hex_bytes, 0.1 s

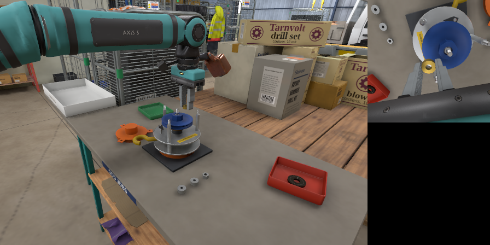R 15 253 664, 0 100 0, -66 0 75, 24. Base. Camera 454, 1 43 90, 100 -2 0

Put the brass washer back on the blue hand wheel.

81087F80F800800800FFF800800800
